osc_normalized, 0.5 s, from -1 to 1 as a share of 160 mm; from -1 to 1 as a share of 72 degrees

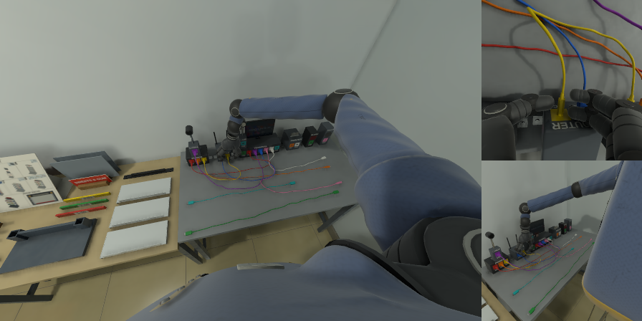R 804 -78 828, -1 21 -98, -5 98 21, 23, tips 0 -24 158, 15 22 160, -15 21 159. Base. Head -12 50. Camera 133 -22 1618, 62 -13 -77, -21 -98 0

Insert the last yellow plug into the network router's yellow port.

[-0.129, -0.003, 0.142, -0.029, 0.004, -0.005, 0.67, 0.000, 0.000, 0.000, 0.000, 0.000, 0.000, 0.000, -0.001, 0.005, -0.002, 0.000, 0.000, 0.000, 0.000]
